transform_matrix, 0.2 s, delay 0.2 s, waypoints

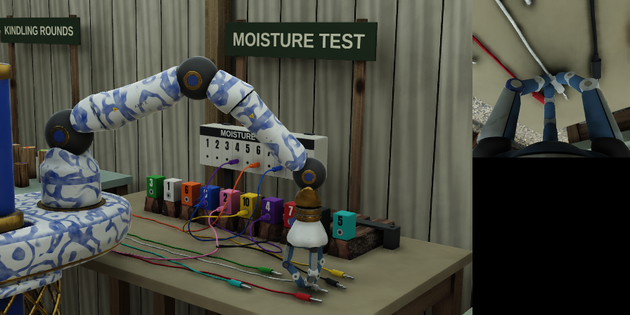R 337 -489 801, -1 0 -100, 44 -90 0, 8, tips 0 -10 145, 14 9 147, -8 1 143. Base. Camera -920 -1345 1364, 75 64 -18, 65 -76 1
matrix: 0.896 0.443 -0.007 0.337 0.443 -0.896 0.000 -0.489 -0.006 -0.003 -1.000 0.801; gripper: 0.008; thumb: 0.000 -0.010 0.145; index: 0.014 0.009 0.147; middle: -0.008 0.001 0.143
base: 0.000 0.000 0.000

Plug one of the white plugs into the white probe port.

matrix: 0.803 0.596 -0.003 0.343 0.596 -0.803 -0.005 -0.423 -0.005 0.002 -1.000 0.850; gripper: 0.000; thumb: 0.000 -0.003 0.142; index: 0.000 0.000 0.139; middle: 0.001 -0.001 0.139
